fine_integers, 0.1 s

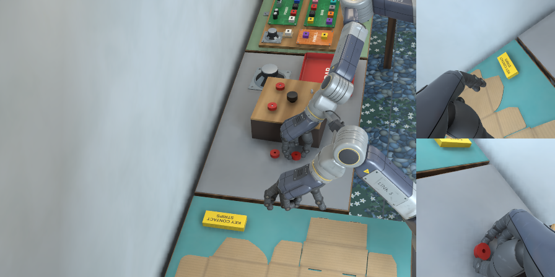R 525 44 15, 0 -1 -100, 96 28 0, 13, tips 15 27 124, 15 65 126, 6 45 63, -10 43 55, -22 42 51. L 501 358 163, 0 0 -100, -100 0 0, 96, tips 15 12 123, 23 -106 124, 6 -106 125, -10 -40 66, -21 -39 60. Base. Camera 424 1342 1288, 19 -71 -67, -98 -17 -10
52455,4399,1518,18861,25063,-82,1323,1510,2661,12437,1546,6453,12551,611,4515,6289,-1004,4335,5539,-2204,4220,5050,50056,35821,16298,22202,-22195,6,9600,1508,1230,12299,2325,-10554,12429,593,-10619,12530,-1033,-3987,6627,-2131,-3888,6004,0,0,0

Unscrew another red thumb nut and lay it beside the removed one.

52454,4482,1647,18862,25065,-114,1597,1510,2461,12437,1546,6753,12551,607,4479,6324,-1016,4362,5520,-2167,4220,5050,50084,35831,16292,22196,-22190,5,9600,1505,1200,12308,2332,-10559,12427,599,-10620,12530,-1044,-3992,6675,-2170,-3870,6019,-6,3,0
